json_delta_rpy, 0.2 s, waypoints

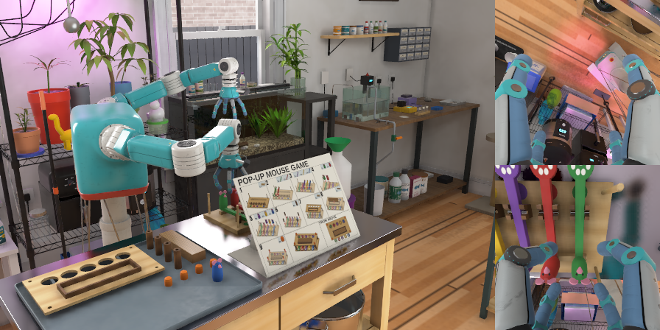R 393 -343 1052, 0 0 -100, -92 40 0, 66, tips 0 -40 123, 39 0 123, 0 40 123, -40 0 123. L 541 95 1226, 0 0 -100, 0 -100 0, 126, tips 0 73 123, 73 0 123, 0 -73 123, -73 0 123. Base. Camera -110 -1872 1625, 33 90 -29, 94 -35 -2

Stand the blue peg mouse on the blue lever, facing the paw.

{"right": {"position": {"x": -40.8, "y": -29.7, "z": -0.4}, "rotation": {"roll": 0.0, "pitch": 0.4, "yaw": 0.1}, "thumb": {"thumb_x": 0.0, "thumb_y": -0.1, "thumb_z": 0.0}, "index": {"index_x": -0.1, "index_y": 0.0, "index_z": -0.1}, "middle": {"middle_x": 0.0, "middle_y": 0.4, "middle_z": -0.4}, "ring": {"ring_x": -0.6, "ring_y": 0.0, "ring_z": -0.5}}, "left": {"position": {"x": 0.0, "y": 0.2, "z": -0.1}}, "base": {"forward": 0.0, "left": -0.1, "turn_left": 0.0}}
